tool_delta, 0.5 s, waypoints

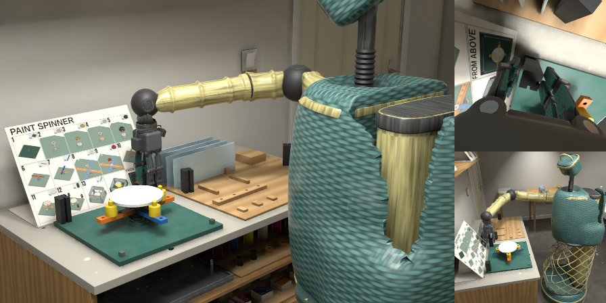R -247 650 1868, 0 100 -1, 67 -1 -75, 48. Base. Camera 731, 0 29 96, 100 1 0

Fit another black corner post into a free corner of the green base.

R508501454500500498500 B500500500
